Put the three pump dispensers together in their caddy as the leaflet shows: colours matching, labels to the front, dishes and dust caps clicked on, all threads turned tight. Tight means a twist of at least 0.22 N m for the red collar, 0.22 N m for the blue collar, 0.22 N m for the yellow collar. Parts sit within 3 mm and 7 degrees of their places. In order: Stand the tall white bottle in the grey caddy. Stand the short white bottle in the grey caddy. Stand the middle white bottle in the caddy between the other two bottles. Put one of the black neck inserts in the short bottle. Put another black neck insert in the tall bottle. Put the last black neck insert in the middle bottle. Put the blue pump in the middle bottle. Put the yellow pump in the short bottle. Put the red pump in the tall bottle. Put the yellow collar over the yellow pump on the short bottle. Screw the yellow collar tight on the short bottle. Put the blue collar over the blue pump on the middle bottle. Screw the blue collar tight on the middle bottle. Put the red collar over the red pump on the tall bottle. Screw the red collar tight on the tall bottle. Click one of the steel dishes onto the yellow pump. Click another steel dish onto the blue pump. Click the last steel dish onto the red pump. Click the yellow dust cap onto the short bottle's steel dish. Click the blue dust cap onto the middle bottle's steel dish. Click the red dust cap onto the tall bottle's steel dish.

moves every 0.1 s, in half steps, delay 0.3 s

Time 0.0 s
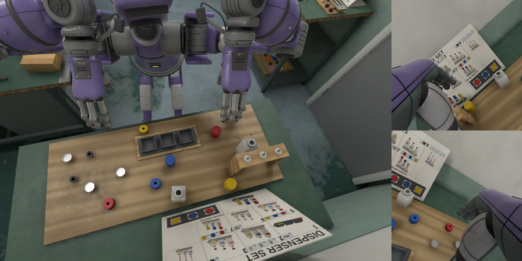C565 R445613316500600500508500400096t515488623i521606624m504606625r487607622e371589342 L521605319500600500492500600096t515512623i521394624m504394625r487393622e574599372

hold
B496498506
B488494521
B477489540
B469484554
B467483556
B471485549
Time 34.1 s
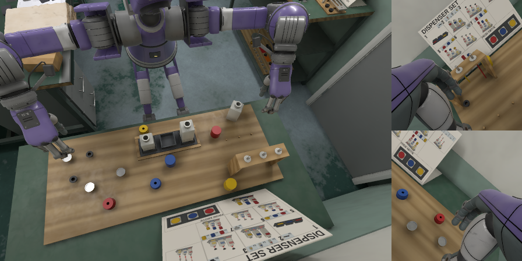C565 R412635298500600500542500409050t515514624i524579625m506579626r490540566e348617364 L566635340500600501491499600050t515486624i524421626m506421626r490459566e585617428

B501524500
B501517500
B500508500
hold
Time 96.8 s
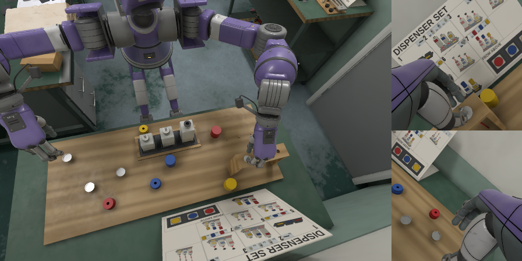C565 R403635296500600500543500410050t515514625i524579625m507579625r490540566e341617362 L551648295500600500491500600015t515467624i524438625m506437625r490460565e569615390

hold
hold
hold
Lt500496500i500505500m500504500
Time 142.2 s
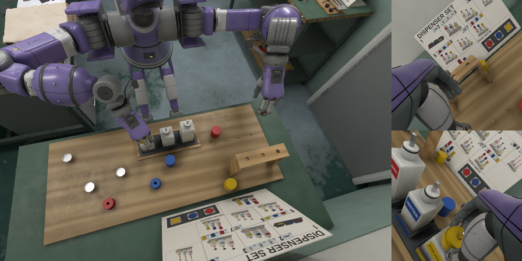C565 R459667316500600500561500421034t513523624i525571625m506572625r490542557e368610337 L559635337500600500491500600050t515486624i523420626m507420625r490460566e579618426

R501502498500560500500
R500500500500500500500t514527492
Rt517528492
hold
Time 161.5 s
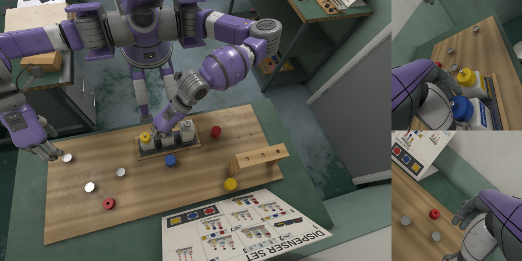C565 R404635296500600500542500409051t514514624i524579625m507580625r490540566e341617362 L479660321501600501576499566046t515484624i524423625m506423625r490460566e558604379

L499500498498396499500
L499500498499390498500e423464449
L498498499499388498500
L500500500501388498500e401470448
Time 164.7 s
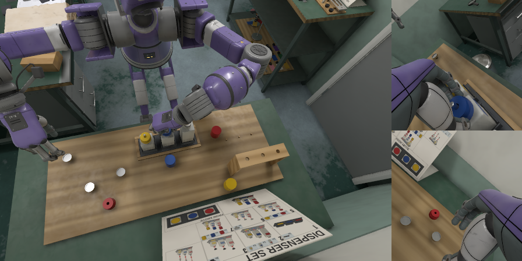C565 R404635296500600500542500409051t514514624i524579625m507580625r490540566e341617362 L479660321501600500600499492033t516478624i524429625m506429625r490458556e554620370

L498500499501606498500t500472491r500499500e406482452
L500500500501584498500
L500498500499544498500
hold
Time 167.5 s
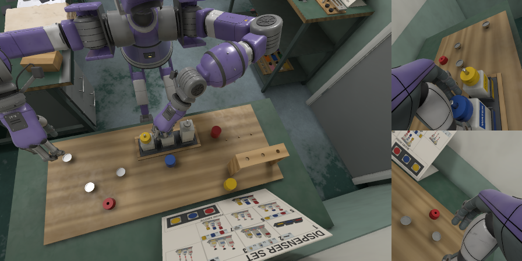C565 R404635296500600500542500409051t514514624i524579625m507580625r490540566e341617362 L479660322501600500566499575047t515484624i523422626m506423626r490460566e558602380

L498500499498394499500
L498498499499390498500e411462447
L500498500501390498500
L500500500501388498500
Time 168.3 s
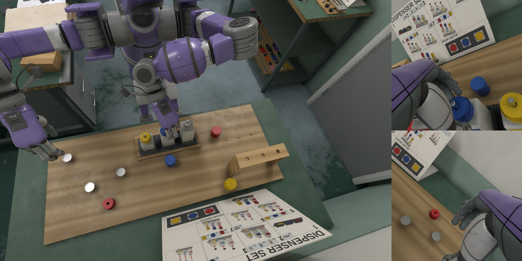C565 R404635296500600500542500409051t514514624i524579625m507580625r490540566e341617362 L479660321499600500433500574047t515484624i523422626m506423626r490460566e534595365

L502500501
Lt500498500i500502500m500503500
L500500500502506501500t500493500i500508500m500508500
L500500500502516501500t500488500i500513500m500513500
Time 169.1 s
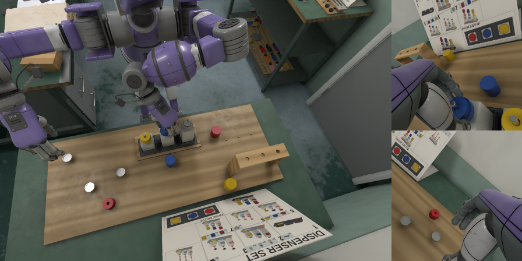C565 R404635296500600500542500409051t514514624i524579625m507580625r490540566e341617362 L479660321500600500421500562036t516480625i524430626m506430627r490460566e527594361

L501500502502606501500t502471491i498514496m500514495r500500497
L502500501501612502500t501471491i498516496m500515494r500500497e596534555
L502500501501610502500r500500497
L500502500501610502500m500515495r500500497
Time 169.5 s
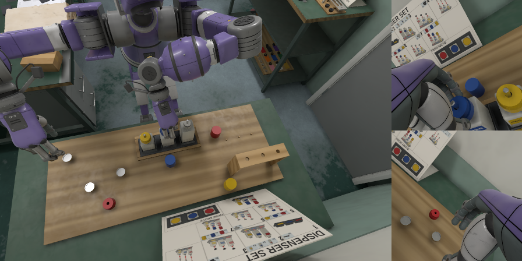C565 R404635296500600500542500409051t514514624i524579625m507580625r490540566e341617362 L479660322501600501465500594034t516478624i524429625m506430625r490460563e538595366

L500500500499602502500i498515496r500499497e551542533
L502500501501598502500
L502500499501594502500
L501500498501592502500r500499498e507574483
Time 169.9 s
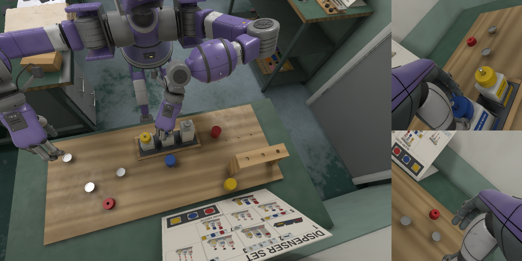C565 R404635296500600500542500409051t514514624i524579625m507580625r490540566e341617362 L479660322501600501540499592033t516478624i524430625m506430625r490460560e555602376

L501500498501592502500e492586469
L501502498502600501500
L501502498502606501500r500499499
L498502499500610500500
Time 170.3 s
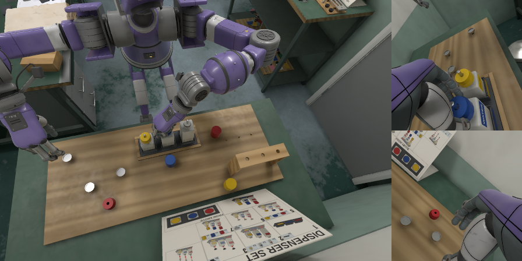C565 R404635296500600500542500409051t514514624i524579625m507580625r490540566e341617362 L479660322501600500588499548033t516478624i524430625m506430625r490458557e559612378

L498500499500612500500e423512436
L500500500500610500500e414492438
L500500500501612498500
L498500499501612498500e404482451
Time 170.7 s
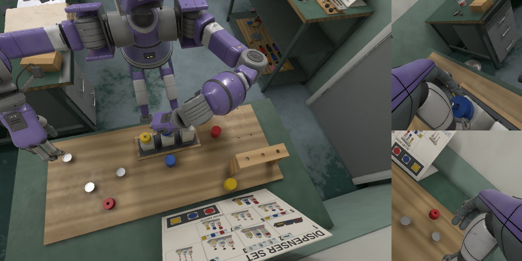C565 R404635296500600500542500409051t514514624i524579625m507580625r490540566e341617362 L479660321500600500599500486033t516478624i524430625m506430625r490457556e551624367

L498502499501602498500e411462462
L499500498501566498500
L501498498499526498500
hold
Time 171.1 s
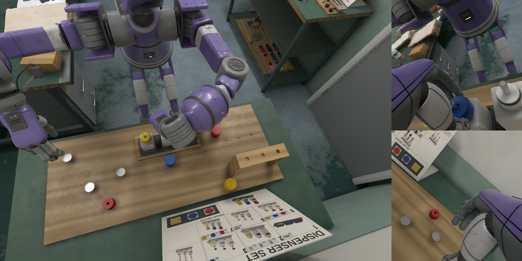C565 R404635296500600500542500409051t514514624i524579625m507580625r490540566e341617362 L479661321499600501552501415033t516478624i524430625m506430625r490457556e534623356

hold
hold
L500500500501498498500t501478494i499511497m500511496
L500500500501496498500t500492499i500504499m500504499
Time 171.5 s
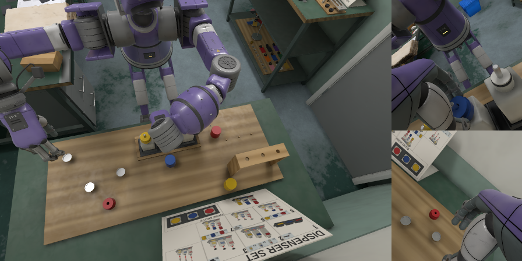C565 R404635296500600500542500409051t514514624i524579625m507580625r490540566e341617362 L479660321500600500534500406033t516478624i524430625m506430626r490457556e527619354

L500500500500494500500t500501500i500499500m500499500
L502500501500492500500t500501500i499499500m500499500
L502500501500484500500t500501500i499498500m500498500
L500500500500468500500t500502500i500498500m500498500e528496512
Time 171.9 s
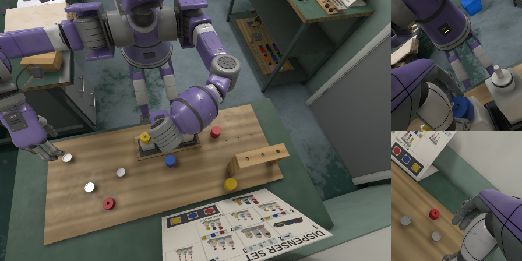C565 R404635296500600500542500409051t514514624i524579625m507580625r490540566e341617362 L479661321501600500535500406034t516479624i524429625m506429626r490457556e527619354

L500500500500438500500t500505500i500494500m500494500r500501502
L502500501500412500500t500504500r500501505e578496539
L504500501500398500500t500502500i500498500m500497500r500503506
L501500502498394499500r500502506e588490557
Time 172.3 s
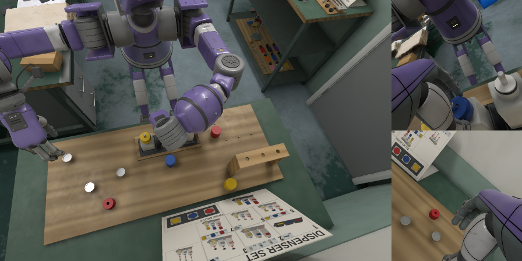C565 R404635296500600500542500409051t514514624i524579625m507580625r490540566e341617362 L479661321501600500551500414040t515482625i524426625m506426626r490457556e530619355

L499500502498392501500t500499500r500501505
L499498502498390501500e572468567
L502498501499392502500r500500502
L500500500499396502500
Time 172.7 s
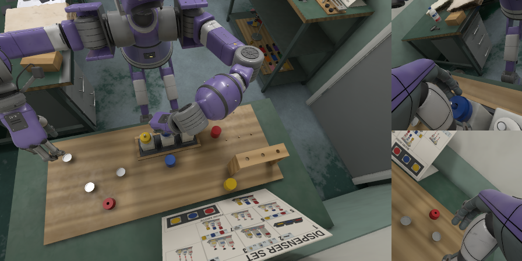C565 R404635296500600500542500409051t514514624i524579625m507580625r490540566e341617362 L480661321502600500592498460047t515485625i524423625m506422626r490460562e546618364

L498500501498402501500e518426547
L498498501498412501500
L499498502498418501500
L499502502498420499500e483466501
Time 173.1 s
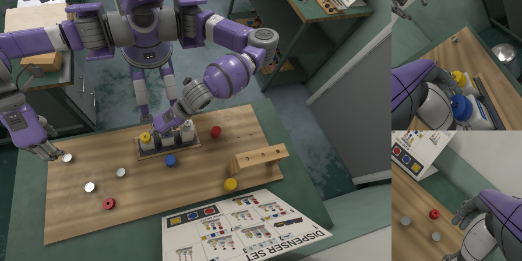C565 R404635296500600500542500409051t514514624i524579625m507580625r490540566e341617362 L480661321501600501590498543046t515484625i524423625m506422626r490460566e557610376

L499500502498416499500e487498486
L498500499500408500500
L499498498500398500500
L498498499498394499500
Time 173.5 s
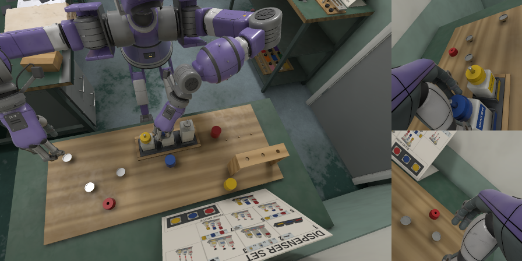C565 R404635296500600500542500409051t514514624i524579625m507580625r490540566e341617362 L479661322501600501551499586046t515484625i524423625m506422626r490460566e556597380

L498498499499392498500
L500500500499392498500e404474449
L500500500499394498500
L500500500499426498500
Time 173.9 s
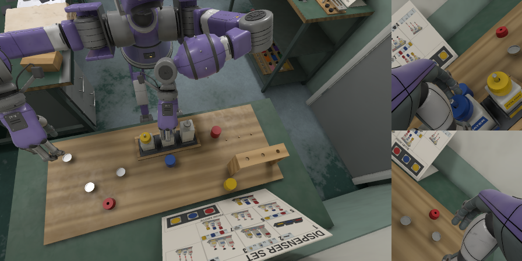C565 R404635296500600500542500409051t514514624i524579625m507580625r490540566e341617362 L479661322500600500483500599046t515484625i524423625m506422626r490460566e547594373

L498500501501466498500
hold
hold
L500500500502508499500t500498500i500502500m500503500
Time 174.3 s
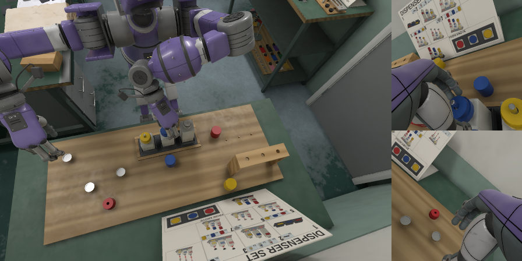C565 R404635296500600500542500409051t514514624i524579625m507580625r490540566e341617362 L479660321500600499430501571046t515484625i524423625m506422626r490460566e530591364

L500500500502518499500t500492500i500507500m500508500
L502500501500536500500t500488500i500512500m500513500e529498515
L502500501499554502500t500488500i500512500m500513500
L500502500501580502500t500494498i499502499m500502498
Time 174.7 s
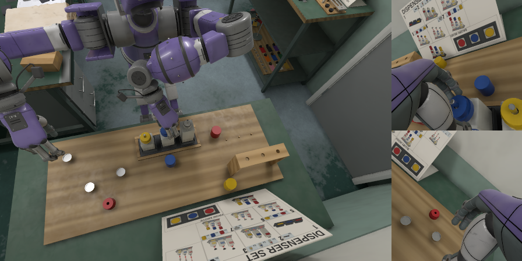C565 R404635296500600500542500409051t514514624i524579625m507580625r490540566e341617362 L479660322501600500432500573044t515483625i524424625m506424626r490460566e529591364

L500504500502602501500t501482495i498505498m500505496r500499498e589524547
L499504502502614501500t502471491i498510497m499510495r500500497
L501500502499612502500t502471491i498514496m499513495r500500497
L502500501499606502500t501472491i499516496m500515495r500500497e565542542
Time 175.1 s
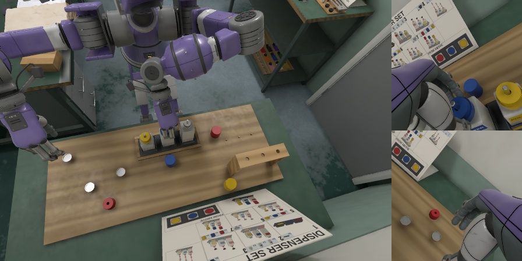C565 R404635296500600500542500409051t514514624i524579625m507580625r490540566e341616362 L479660321500600500461500592036t516481626i524430626m506430627r490460566e539592368

L502500499501596502500r500500497
L500500500501592502500r500500497
L500500500501590502500i498516496r500500497
L501500498501590502500
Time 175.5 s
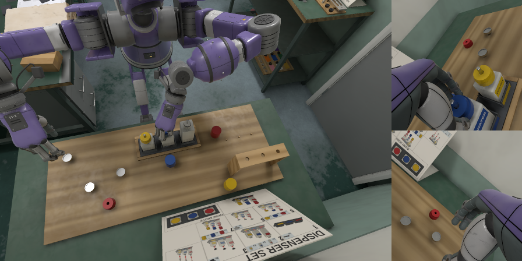C565 R404635296500600500542500409051t514514624i524579625m507580625r490540566e341617362 L479661322501600500545499589034t516477624i524428625m506429625r490460562e555600378

L501500498502594501500r500499498
L501500498500600500500
L498500499500608500500
L498500499500612500500r500499499e435534435
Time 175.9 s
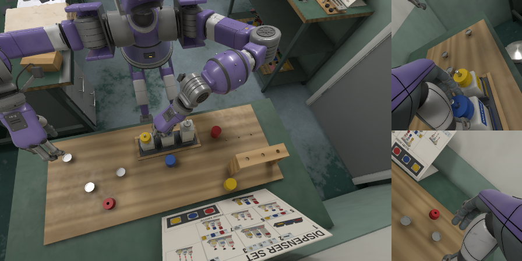C565 R404635296500600500542500409051t514514624i524579625m507580625r490540566e341617362 L479661322500600501589499546033t516477624i524428625m506429625r490459558e559609378

L498502499500618500500
L499500498500616500500e408508436
L498500499502618501500r500499499
L498502499501616498500e398492450
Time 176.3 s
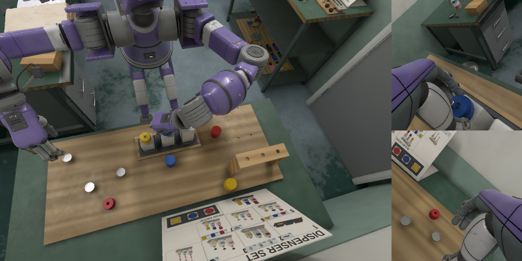C565 R404635296500600500542500409051t514514624i524579625m507580625r490540566e341617362 L479661321500600500596500472033t516477624i524428625m506429625r490458557e551620367

L499502502501590498500e421486464
L500498500499544496500
hold
Lt500475493i498513497m499512496
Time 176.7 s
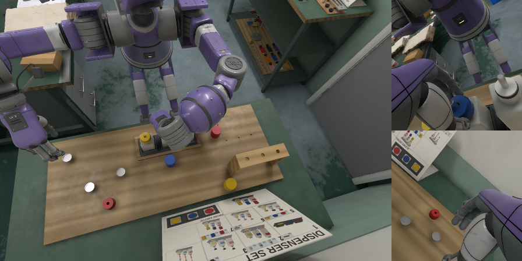C565 R404635296500600500542500409051t514514624i524579625m507580625r490540566e341616362 L479661321499600501545501411033t516478624i524429625m506430625r490457556e532621356

Lt500480495i498511498m500510497
Lt500481495m500509497
Lt500491498i500505499m500505499
L500500500500498500500t501500500i501500500m500501500
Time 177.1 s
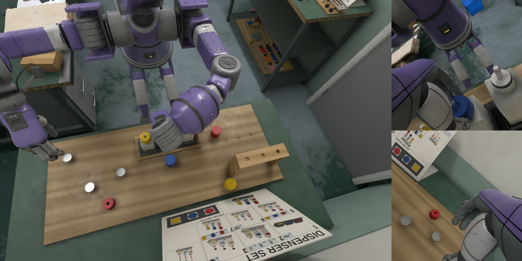C565 R404635296500600500542500409051t514514624i524579625m507580625r490540566e341617362 L479661321500600500536500407034t516478624i524429625m506430625r490457556e527619354

L500500500500496500500t500501500i500499500m500499500
L500500500500494500500t500501500i500498500m500498500
L500500500500488500500t500501500i500498500m500498500
L500500500500476500500t500502500i500497500m500497500
L502500501500452500500t500504500i500496500m500495500r500502504e542498519
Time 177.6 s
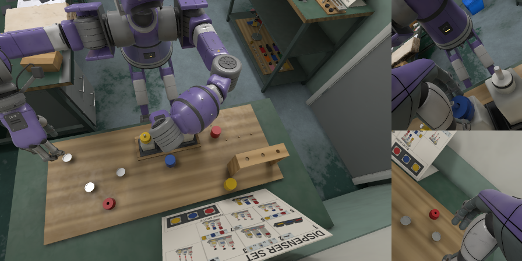C565 R404635296500600500542500409051t514514624i524579625m507580625r490540566e341617362 L479661321501600500537500407037t516480625i525428626m506429626r490457556e527619354

L502500501500422500500i499497500r500503506
L502500501500402500500t499501500r500503507e585496545
L502500501499396502500r500501506
L500498500498396501500e586488562
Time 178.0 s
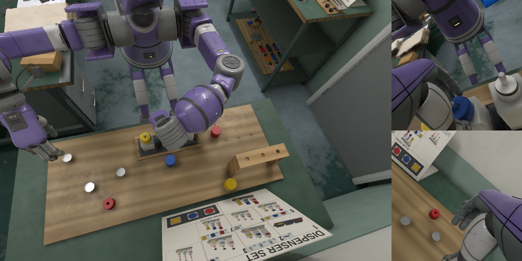C565 R404635296500600500542500409051t514514624i524579625m507580625r490540566e341617362 L479661321501600500554500416043t516483625i524424626m506424626r490458557e532619356

L499500502498396499500
L499500502500394500500e565466565
L499500502499394502500r500500501
L500500500498400501500e531434553
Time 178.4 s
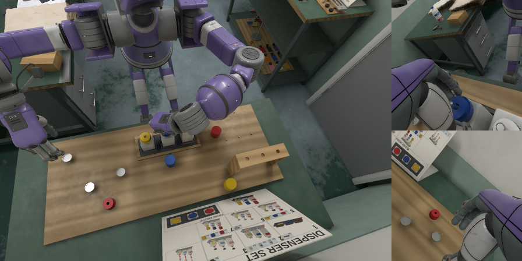C565 R404635296500600500542500409051t514514624i524579625m507580625r490540566e341617362 L479661321501600500595499470047t515484625i524422626m506422626r490460565e548618366

L499500502498408501500e507422540
L499498502498416501500
L499500502499418502500e488454511
L499500502500418500500e488494490
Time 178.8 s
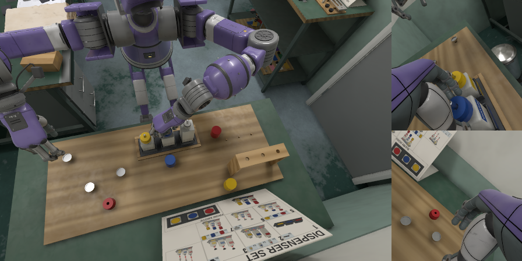C565 R404635296500600500542500409051t514514624i524579625m507580625r490540566e341617362 L479661321502600501590498543046t515484625i524422626m506422626r490460566e558609377

L500500500500408500500e479506473
L499500498498402499500
L497498497498396499500
L498498499499394498500e417464449
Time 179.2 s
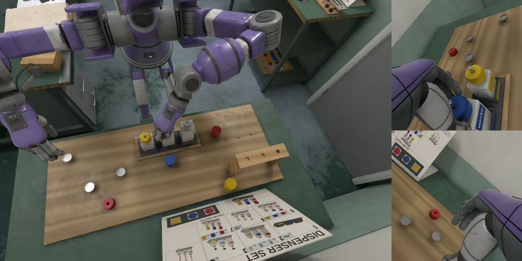C565 R404635296500600500542500409051t514514624i524579625m507580625r490540566e341617362 L479661322501600501551499586046t515484625i524422626m506422626r490460566e556599379

L498500499499394498500
L500500500499394498500e404476451
L500500500501422498500
L499500502501460498500
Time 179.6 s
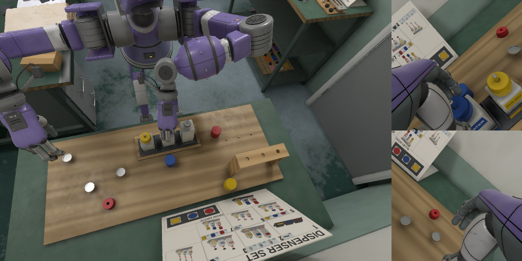C565 R404635296500600500542500409051t514514624i524579625m507580625r490540566e341617362 L479661322500600501483499599046t515484625i524422626m506422626r490460566e545596371

hold
hold
L500500500502502501500t500499500i500501500m500502500
L500500500502508501500t500494500i500507500m500507500
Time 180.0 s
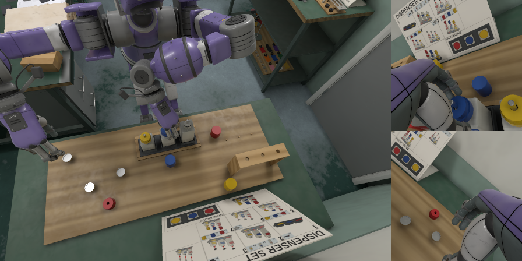C565 R404635296500600500542500409051t514514624i524579625m507580625r490540566e341617362 L479661322500600500435500576046t515484625i524422626m506422626r490460566e532593364

L500500500500518500500t500488500i500512500m500512500
L500500500500536500500t500488500i500513500m500513500
L500500500500552500500t500496499i500503499m500503498e543502523
L500502500502572501500t501484495i499506497m500506496r500499498
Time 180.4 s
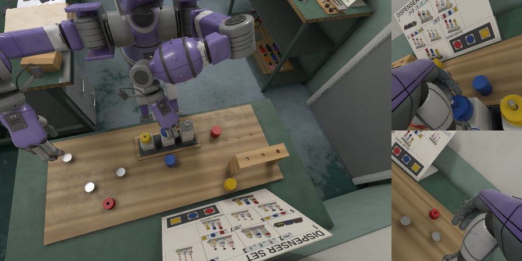C565 R404635296500600500542500409051t514514624i524579625m507580625r490540566e341617362 L479661322500600500436500576042t515482625i524425626m506425626r490460566e532593364

L501502502502586501500t502472491i498510496m500510494r500500497
L502502501501594502500t502470491i498513496m500513495r500500497e580530546
L502500501499596502500i498515496m500514495r500500497
L500500500499596502500r500500497
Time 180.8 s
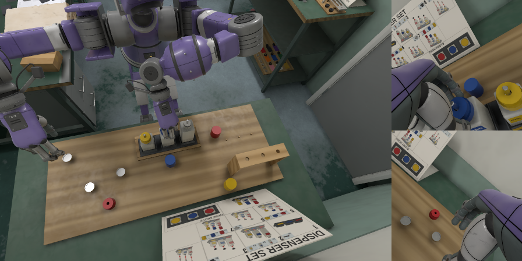C565 R404635296500600500542500409051t514514624i524579625m507580625r490540566e341617362 L479661322501600500465500594035t515480625i524429626m506429626r490460566e540594368

L500500500499594502500r500500497
L501500498501586502500r500500497e532534520
L501498498501574502500
L501498498499568502500r500499497
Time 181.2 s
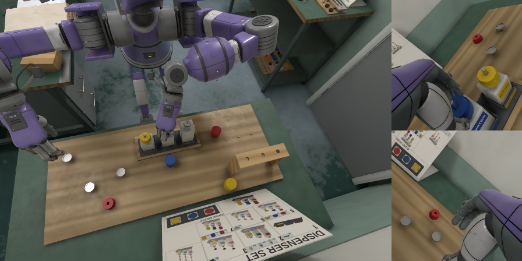C565 R404635296500600500542500409051t514514624i524579625m507580625r490540566e341617362 L479661322501600501531499595034t515478624i524429625m506429625r490460561e554601377

L502500499499568502500
L502500499500570500500
L500500500500568500500r500499499e488536476
L498500499500568500500
